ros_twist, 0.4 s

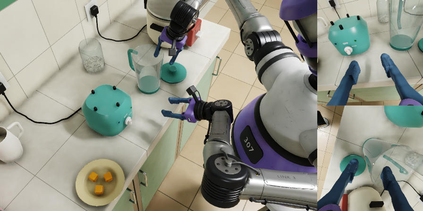R 349 -403 208, 24 -15 -96, 78 -56 28, 49. L 375 -232 115, 68 -60 -42, -64 -77 6, 46. Camera 566 348 948, -15 -58 -80, -97 24 0

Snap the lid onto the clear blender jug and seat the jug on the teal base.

right_twist: {linear: {x: 0.019, y: -0.021, z: -0.099}, angular: {x: 0.00, y: 0.00, z: 0.00}}
right_gripper: {position: 0.049}
left_twist: {linear: {x: -0.001, y: -0.001, z: 0.000}, angular: {x: 0.00, y: 0.00, z: 0.00}}
left_gripper: {position: 0.046}
